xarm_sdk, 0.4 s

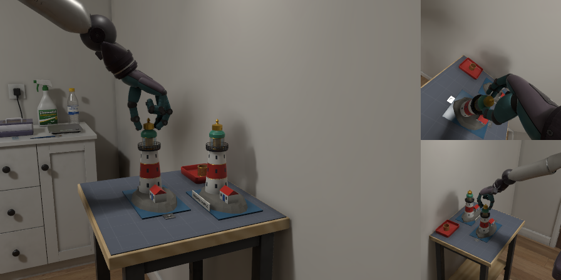R 613 39 188, -2 -1 -100, 99 16 -2, 31, tips 15 23 124, 24 70 125, 6 70 125, -10 41 66, -21 40 59. Base. Camera 469 -854 346, 31 92 -22, 95 -32 1
arm.set_servo_cartesian([612.6, 39.1, 187.8, -179.0, 0.6, 99.0])
arm.set_gripper_position(279)
arm.move_thumb(15.0, 23.3, 124.3)
arm.move_index(23.9, 69.7, 125.2)
arm.move_middle(6.5, 69.9, 125.1)
arm.move_ring(-9.7, 40.7, 66.2)
arm.move_little(-21.3, 39.5, 59.2)
base.move(0.0, 0.0, 0.0)

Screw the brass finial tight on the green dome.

arm.set_servo_cartesian([614.2, 38.7, 190.5, -179.7, 0.0, 149.1])
arm.set_gripper_position(280)
arm.move_thumb(15.1, 23.4, 124.3)
arm.move_index(23.9, 69.8, 125.2)
arm.move_middle(6.5, 69.8, 125.1)
arm.move_ring(-9.7, 40.8, 66.3)
arm.move_little(-21.1, 39.5, 58.5)
base.move(-0.1, -0.1, 0.0)
